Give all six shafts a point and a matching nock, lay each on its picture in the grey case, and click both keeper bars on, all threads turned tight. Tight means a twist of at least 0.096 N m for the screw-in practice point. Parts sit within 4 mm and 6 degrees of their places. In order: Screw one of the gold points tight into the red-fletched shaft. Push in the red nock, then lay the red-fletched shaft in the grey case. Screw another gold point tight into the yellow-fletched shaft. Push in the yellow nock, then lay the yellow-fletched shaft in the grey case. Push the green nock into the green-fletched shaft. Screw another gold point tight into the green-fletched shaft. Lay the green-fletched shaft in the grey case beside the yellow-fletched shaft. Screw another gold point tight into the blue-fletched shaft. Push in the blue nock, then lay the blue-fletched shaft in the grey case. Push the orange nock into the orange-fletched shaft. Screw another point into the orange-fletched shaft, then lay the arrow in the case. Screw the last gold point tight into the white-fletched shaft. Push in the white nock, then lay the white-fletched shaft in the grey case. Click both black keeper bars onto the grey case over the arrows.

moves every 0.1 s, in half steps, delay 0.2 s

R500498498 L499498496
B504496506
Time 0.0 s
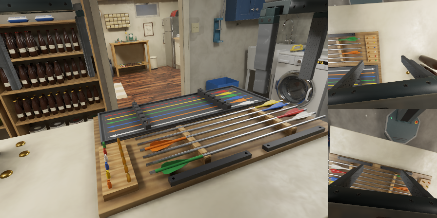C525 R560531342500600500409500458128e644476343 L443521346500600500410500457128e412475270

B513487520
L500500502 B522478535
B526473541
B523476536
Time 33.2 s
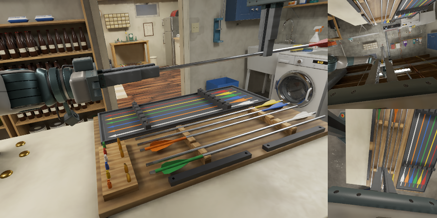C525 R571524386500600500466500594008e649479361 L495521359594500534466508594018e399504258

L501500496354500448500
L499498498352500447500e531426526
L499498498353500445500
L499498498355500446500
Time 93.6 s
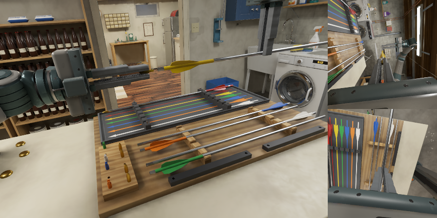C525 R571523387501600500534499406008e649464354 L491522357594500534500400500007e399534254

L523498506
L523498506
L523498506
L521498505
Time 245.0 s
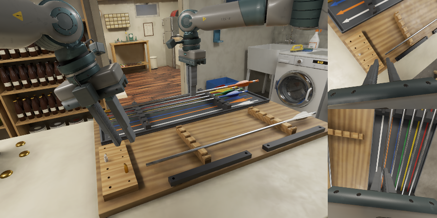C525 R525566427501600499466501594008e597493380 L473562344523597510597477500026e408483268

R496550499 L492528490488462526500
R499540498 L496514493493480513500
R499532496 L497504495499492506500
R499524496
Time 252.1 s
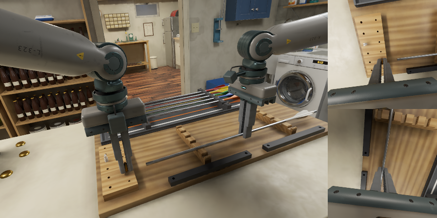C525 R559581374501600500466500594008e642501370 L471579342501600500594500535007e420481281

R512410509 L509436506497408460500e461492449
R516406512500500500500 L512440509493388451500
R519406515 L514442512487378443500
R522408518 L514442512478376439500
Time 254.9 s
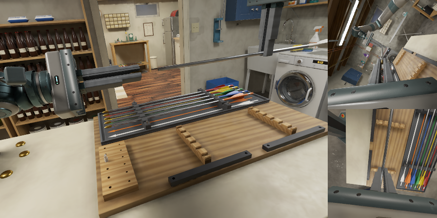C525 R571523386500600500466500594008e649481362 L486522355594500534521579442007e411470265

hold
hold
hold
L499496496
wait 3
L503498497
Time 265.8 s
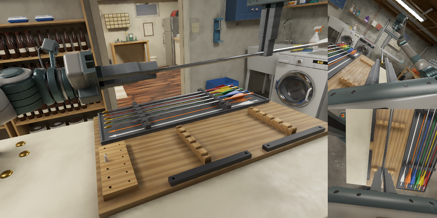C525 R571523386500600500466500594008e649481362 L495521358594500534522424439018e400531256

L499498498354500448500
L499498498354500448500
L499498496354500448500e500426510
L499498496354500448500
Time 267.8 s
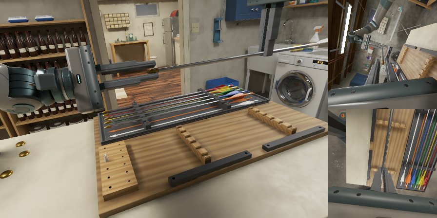C525 R572523386500600500466500594008e649481362 L495521358594500535516588455018e410475266

L499498496645500554500
L499498496647500555500
L499498498647500555500
L500498498647500555500
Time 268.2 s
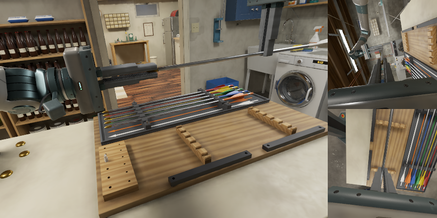C525 R571523386500600500466500594008e649481362 L495521358594500535493598520008e404485262

L499498498645500554500
L499498498646500552500
L499498496646500552500e490568491
L499498498648500553500
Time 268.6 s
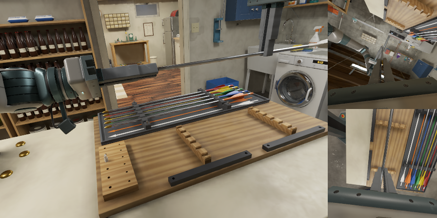C525 R572523386500600500466500594008e649481362 L495521358594500535469544584008e400497259

L501498496647500555500
L501498496647500555500
L501498496648500553500
L499498498648500553500
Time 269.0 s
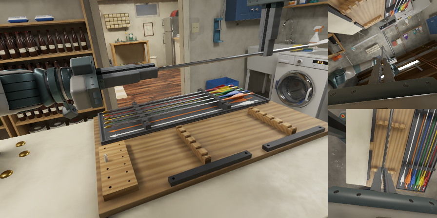C525 R571523386500600500466500594008e649482362 L495521358594500534469457585008e398509257

L499498498646500552500
L499498498646500552500
L500498498646500552500e514572503
L501498496648500553500
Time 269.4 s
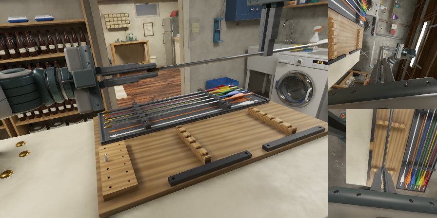C525 R571523386500600500465500594008e649481362 L495521358594500535492403521008e398521256

L501498496648500553500
L501498496647500555500
L499498498645500554500
L499498498638500550500e528566511
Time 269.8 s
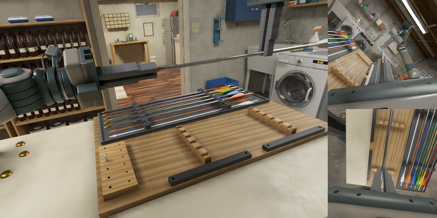C525 R571523386500600500465500594008e649482362 L495521358594500535522422442008e400533256

L499500498600502537500
hold
L501498496521500507500
hold
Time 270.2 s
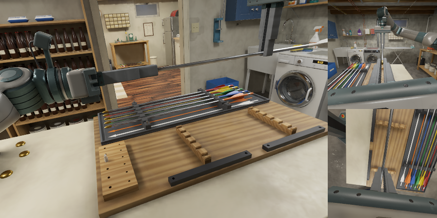C525 R571523386500600500466500594008e649481362 L495521358594500535535492407008e404544257

hold
L499498498
hold
L499498498475500492510
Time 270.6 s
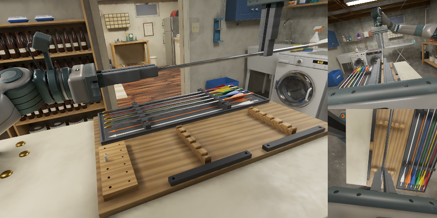C525 R571523386500600500466500594008e649481362 L495521358594500535535502406008e405545257

L501498496430500475500
L499498496389500458500
L499498496364500450500e476432496
L499498498356500448500
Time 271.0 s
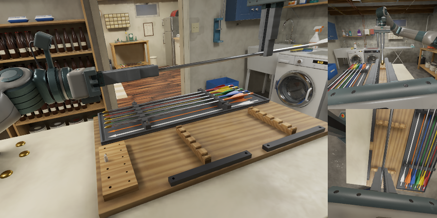C525 R571523386500600500466500594008e649481362 L495521358594500535534479408018e404543257

L499498498354500448500
L499498498354500448500
L499498496354500448500
L499498498354500448500
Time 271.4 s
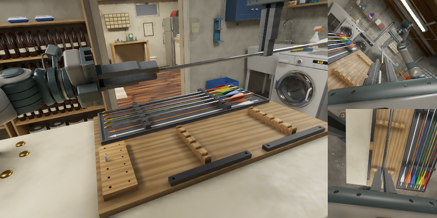C525 R571523386500600500466500594008e649481362 L495521358594500534516412456018e400532256

L499498498352498447500e491424502
L499498496352500447500
L499498496352500447500
L499498496354500448500
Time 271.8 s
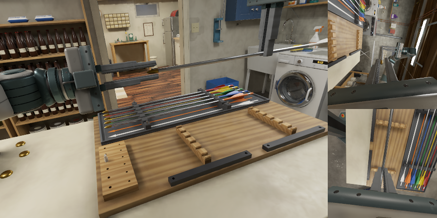C525 R571523386500600500466500594008e649481362 L495521358594500534486409538018e398521257

Re495498503 L500498498354500448500e507424512
L500498498354500448500
L500498498354500448500
L499498498354500448500
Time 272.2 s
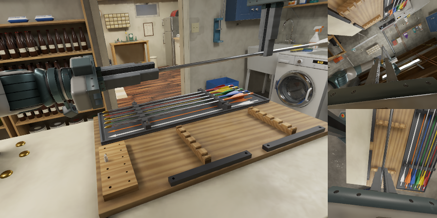C525 R571523386500600500466500594008e649481362 L495521358594500534467475591018e398509257

L499498498354500448500
L499498496354500448500e523428522
L499498496354500448500
L499498496354500448500
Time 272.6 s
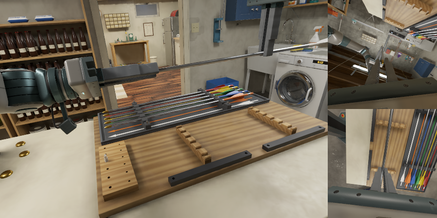C525 R571523386500600500466500594008e649481362 L495521358594500534473560575018e400497259

L500498498353500445500e533432527
L499498498358500449500
L500498498370500452500
L499498496388500460500e538444528
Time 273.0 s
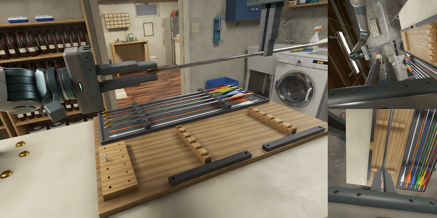C525 R571523386500600500466500594008e649481362 L495522358594500534499600503018e404485262

L499498496460500486500e524468518
L501498496544500515482
L499498498608500539500
L499498498636500550500e471556485
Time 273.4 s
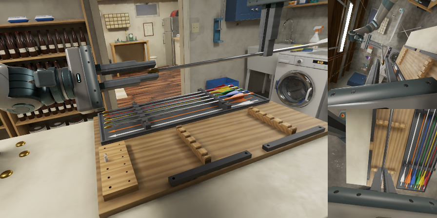C525 R572524386500600500466500594008e649481362 L495521358594500534516588455017e409475266

L497498497644500552500
L499498496646500552500
L501498496647500555500e475566486
L501498496647500555500
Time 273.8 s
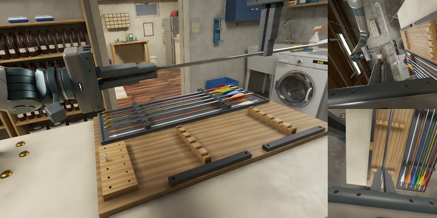C525 R571523386500600500466500594008e649481362 L495522358594500534490596528007e405483263

L500498498647500555500
L499498498648500553500
L499498498648500553500e487572493
L499498498648500553500
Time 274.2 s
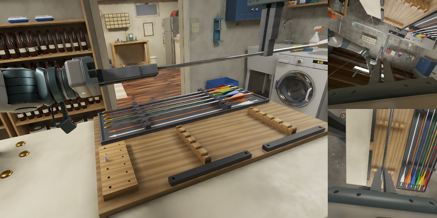C525 R572523386500600500466500594008e649481362 L495522358594500534468536588007e401494260

L501498496648500553500
L501498496646500552500
L501498496646500552500
L499498496646500552500
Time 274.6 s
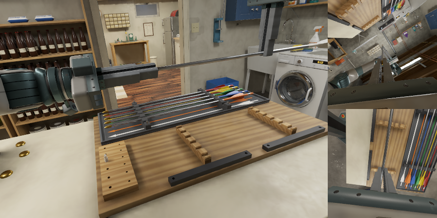C525 R571523386500600500465500594008e649481362 L495522358594500534471449581007e398506258

L499498498648500553500e504572499
L500498498648500553500
L500498498648500553500
L501498496646500552500
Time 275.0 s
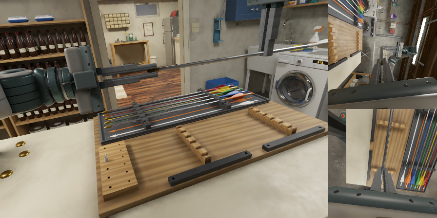C525 R571523386500600500465500594008e649481362 L495522358594500535495401513007e398518256

L501498496646500552500
L499498496645502554500e521574507
L499498496647502555500e523570508
L500498498642500551500
